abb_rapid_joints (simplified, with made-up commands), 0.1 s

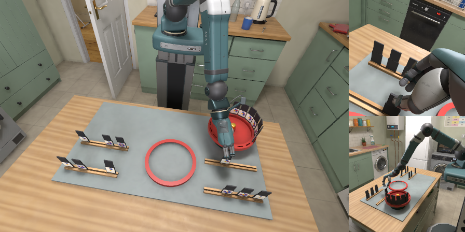R joints -26 54 99 -15 34, 614 310 933, 0 38 -92, 100 -1 0, 19, tips 15 30 125, 21 64 125, 4 64 126. Torso joints 764. Base. Camera 1002 129 1479, -69 -7 -72, -15 99 5
MoveAbsJ [-26.4,53.6,99.2,-15.3,34.4], v10, fine, tool0;
g_MoveTo 18.6;
Set_thumb [15.2,30.0,124.6];
Set_index [20.9,63.5,125.3];
Set_middle [4.0,63.6,125.6];
Set_torso [763.7];
Set_base [0.0,0.0,0.0];

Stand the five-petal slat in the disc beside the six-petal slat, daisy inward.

MoveAbsJ [-26.5,55.4,98.0,-15.9,34.1], v80, fine, tool0;
g_MoveTo 18.4;
Set_thumb [15.2,29.9,124.6];
Set_index [20.9,64.3,125.3];
Set_middle [3.9,63.6,125.6];
Set_base [0.2,0.0,0.0];
